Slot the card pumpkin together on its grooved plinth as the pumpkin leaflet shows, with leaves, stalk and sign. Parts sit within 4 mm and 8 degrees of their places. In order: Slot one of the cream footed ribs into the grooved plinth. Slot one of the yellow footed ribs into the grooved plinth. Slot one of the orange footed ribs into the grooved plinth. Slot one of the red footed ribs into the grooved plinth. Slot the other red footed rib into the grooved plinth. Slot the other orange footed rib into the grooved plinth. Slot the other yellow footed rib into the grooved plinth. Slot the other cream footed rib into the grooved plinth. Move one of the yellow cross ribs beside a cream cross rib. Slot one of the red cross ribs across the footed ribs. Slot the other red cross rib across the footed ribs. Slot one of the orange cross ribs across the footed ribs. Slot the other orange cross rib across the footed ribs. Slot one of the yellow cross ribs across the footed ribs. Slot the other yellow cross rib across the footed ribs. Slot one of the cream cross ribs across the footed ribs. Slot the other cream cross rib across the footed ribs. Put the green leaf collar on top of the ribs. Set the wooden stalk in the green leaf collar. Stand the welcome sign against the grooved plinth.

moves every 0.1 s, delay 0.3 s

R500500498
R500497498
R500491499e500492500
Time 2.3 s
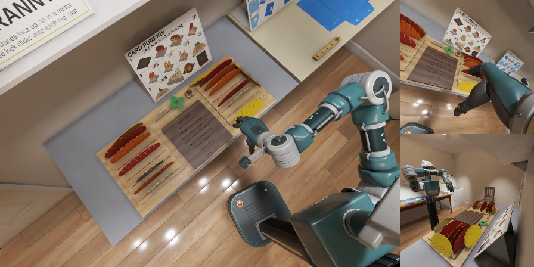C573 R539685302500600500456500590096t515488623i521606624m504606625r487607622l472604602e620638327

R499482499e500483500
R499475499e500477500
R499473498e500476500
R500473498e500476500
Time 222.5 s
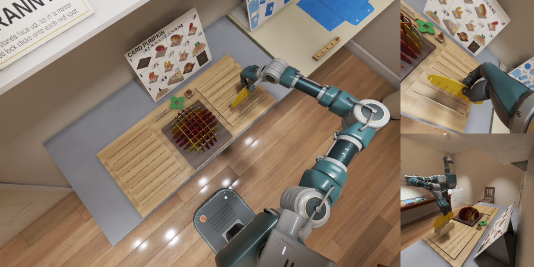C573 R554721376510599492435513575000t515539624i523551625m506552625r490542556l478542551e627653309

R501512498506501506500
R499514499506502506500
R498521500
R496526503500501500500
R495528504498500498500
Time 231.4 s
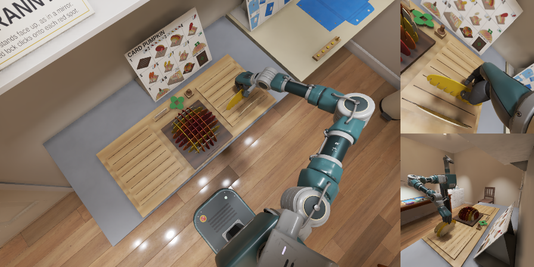C573 R551740380506600493435509575007t515531624i515562625m506543574r490540566l479539559e620654315

Rt500505500
Rt500505500i500496500
Rt500499500i500495500
Rt500503499i500498499
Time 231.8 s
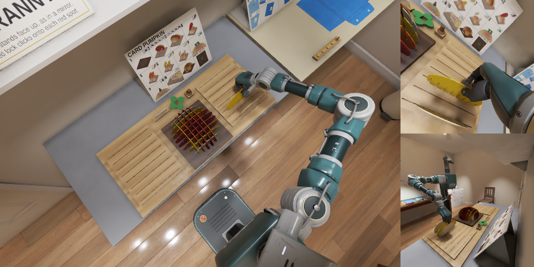C573 R551740380506600493435509575000t515538625i516557625m506543574r490540566l479539559e620654315

Rt500507498i501495498m500500498r500501498l500500498
Rt501509497i501497498m500500497r500500497
Ri501495498m500500497l500500497
Rt501506498m500500497r500500497
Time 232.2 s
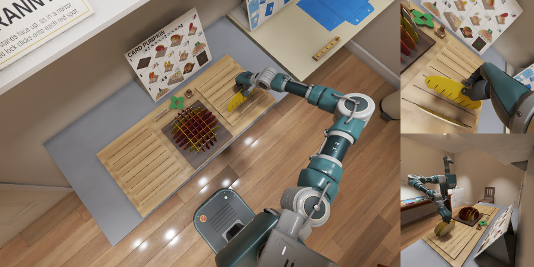C573 R551740380506600493435509575000t515539625i516554626m506543574r490540566l479539559e620654315

Rt500505499i501494498m500500497r500500497l501501498
Rm500500497l501501498
hold
R499494498t500506498m500500498r500501499l500501498
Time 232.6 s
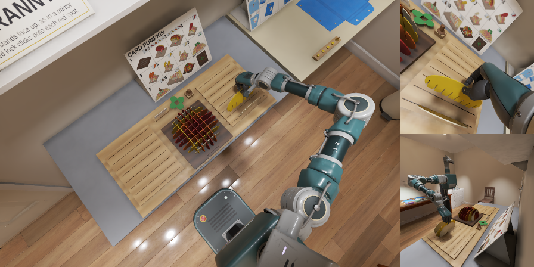C573 R551740380506600493435509575000t515541624i516555625m506544570r490540562l479539556e620654315

R499484498
R499471499
R500458499
R498449496500498500500
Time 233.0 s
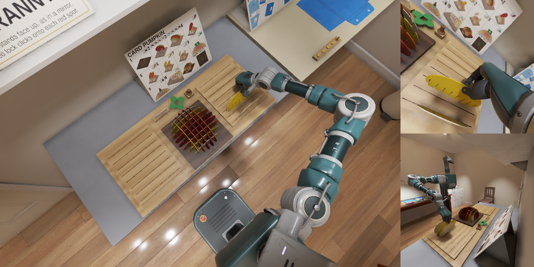C573 R551738380506600493435509575000t515541625i517555625m506544568r490541560l479541554e620654315

R495445492500494500500
R491450487500488501500
R488459483501484502500
R486469480501481502500
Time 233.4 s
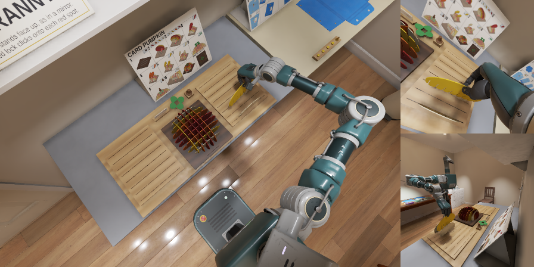C573 R550721380506600493433509574000t515542624i517554625m506544567r490541560l479541554e624653312

R485475479501480501500
R484480479501480501500
R484483479500480502500
R484485479500480503500
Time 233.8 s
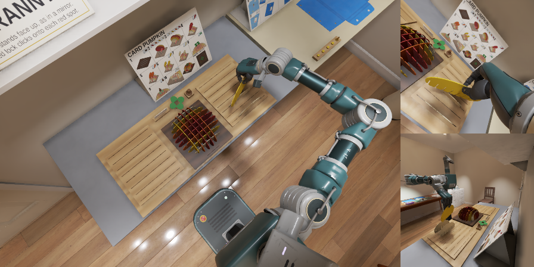C573 R546705373505600496418506557000t515542624i517554625m506544567r490541560l479541554e627652309

R485487479500480503500
R485489479500480502500
R485491479500480502500
R484493479500480503500e493495505
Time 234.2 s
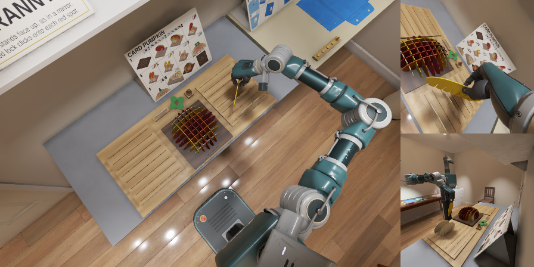C573 R539699365503600499405503531000t515542624i517554625m506544567r490541560l479541554e626651310

R483495480500480503500t502506498r499501499e492493505
R482497481500481502500e488495509
R480501481500481502500e486497510
R477505482499480502500
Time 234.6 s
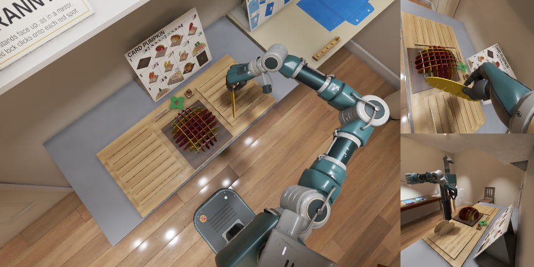C573 R533695357500600500400500503000t515542624i517554625m506544567r490541560l479541554e624650312

R475508482499480502500
R471511483499480502500
R469514484499481503500
R468517485499482503500
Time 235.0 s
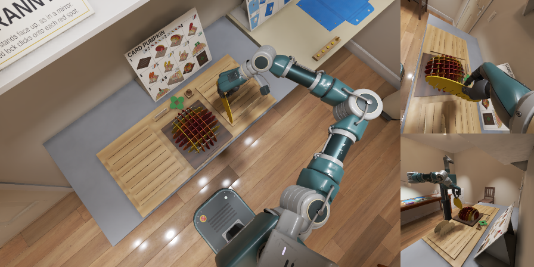C573 R524697350498600499403497475000t515542624i517554625m506544567r490542559l479541553e618648316

R470519487499483502500
R476521489499487501500
R487521493500493501500
R496515496e495504502
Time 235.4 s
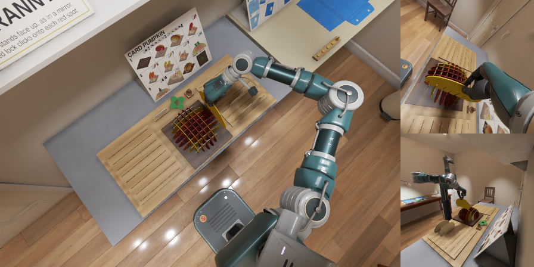C573 R511703344495600496414494450000t515542624i517554625m506544567r490542559l479541553e607648322

R500506498e497499501
hold
hold
hold
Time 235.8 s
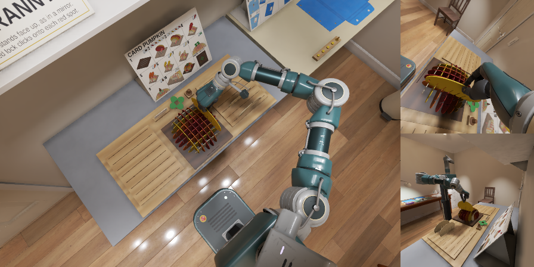C573 R506710342494600495419493442000t515542624i517554625m506544567r490542559l479541553e599650325

R500500499
hold
hold
hold
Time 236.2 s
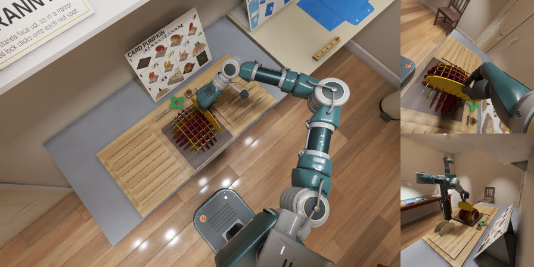C573 R506710342494600495419493442000t515542624i517554625m506544567r490542559l479541553e599650325

R501505500500499500500
R501510502
R500514501500499500500
R500515499
R500519497
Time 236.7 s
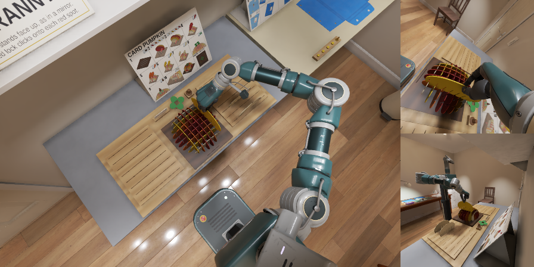C573 R506711342494600495419493442000t515542624i517554625m506544567r490542559l479541553e599650325

R500521497
R500520497
R500516497
R500509498
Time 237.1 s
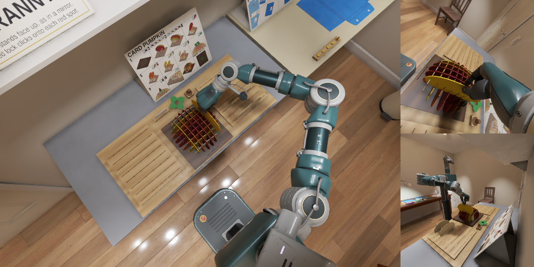C573 R506718343494600495419492441000t515542624i517554625m506544567r490542559l479541553e598653326

hold
hold
R500499498
hold
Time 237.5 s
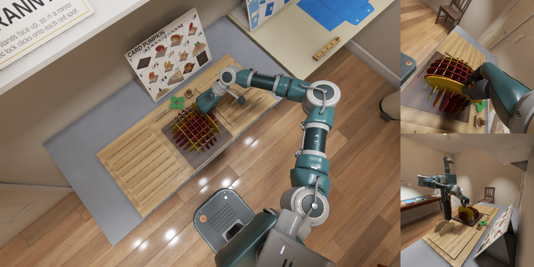C573 R507725342494600495419492441000t515542624i517554625m506544567r490542559l479541553e597656326

hold
R500505499
R500511499
R500514499500500501500
R501513499499500502500e497505501
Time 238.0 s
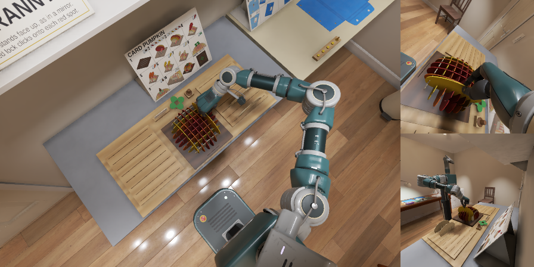C573 R507725342494600495419492441000t515542624i517554625m506544567r490542559l479541553e597656326

R501511500497500504500
R501510500496500506500
R501510500495500507500
R502512499495500507500
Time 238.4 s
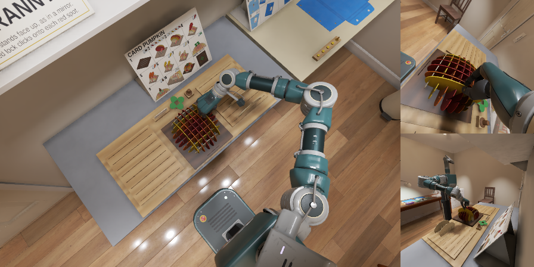C573 R507730343493600494419491442000t515542624i517554625m506544567r490542559l479541553e596658326

R501512499496500507500
R501511499496501506500
R501506499
hold
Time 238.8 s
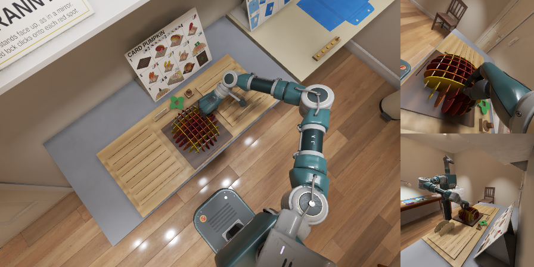C573 R507735343484598488421480442000t515542624i517555625m506544567r490542559l479541553e596662326

hold
hold
hold
Rt500502499i500497499
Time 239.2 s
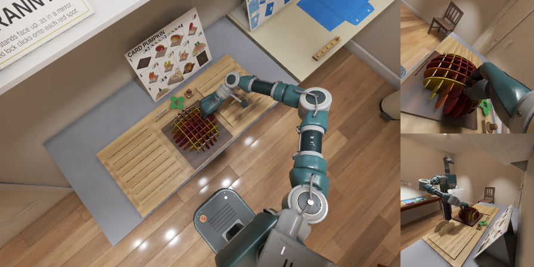C573 R507737343478596484422473444000t516542624i517555625m506544567r490542559l479541553e597665326

Rt500499500i500499500
Ri500501500
Rt500498500i500502500
Rt500498500i500502500
Rt500497500i500503500
Rt500493500i499505500m500500502r500500502l500500502
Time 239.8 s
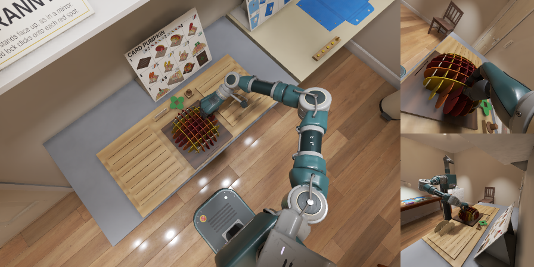C573 R507738343479596484422473444000t515541624i516556626m506544567r490542559l479541553e597665326

Ri499504500m500499503
Rt500495500m500498504
Rm500499504r500500502l500500502
R500494499m500500502r500500502
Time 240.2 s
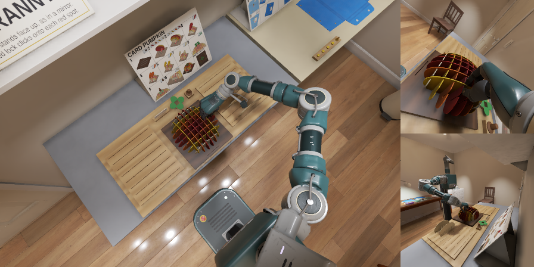C573 R507738343479596484422474444000t515538624i516559626m506544567r490542560l479541554e597665326

R500484499m500501502r500500502
R505473501500502500500r500500502l500500501
R514466505501507499500m500501502
R523465509501513498500l500499501
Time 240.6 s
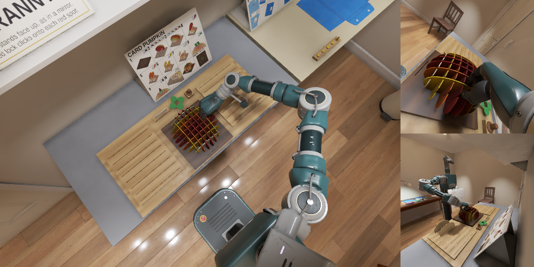C573 R507737343479596484422474444004t515533624i516561626m507542572r490542563l478541556e597665326

R527468512501517497500r500499501
R528474514501519497500
R525479515502519497500r500499501l501500501
R522484514501519496500l501500501
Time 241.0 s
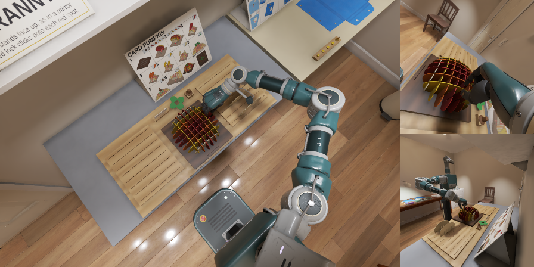C573 R512725346479597487416475451005t515533624i516562626m507543574r490542564l478541558e606660323

R520488514501519496500r500500501
R518492513501519496500l500499501
R516494513501520497500
R513497513500520497500e512496491
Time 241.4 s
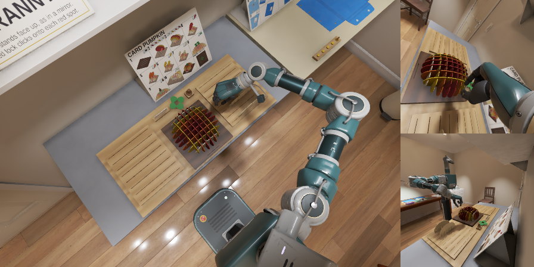C573 R523716353481598494405480475005t515533624i516562626m507544574r490540565l478540559e618656316

R512499513500519496500e509496494
R511503513500519496500l501500500e506498495
R512506513500520496500e506500495
R514509514500520497500
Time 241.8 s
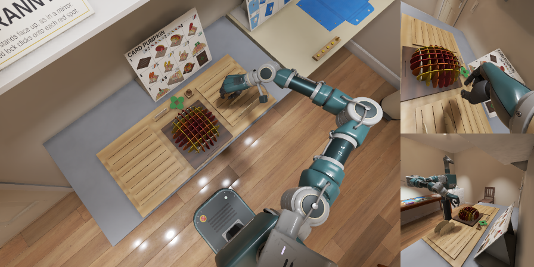C573 R530714359485599500401485503005t515533624i516562626m507544574r490540566l478539560e624655311

R516511514499519497500
R517516514499519496500
R518518515499520496500
R519521515499520497500
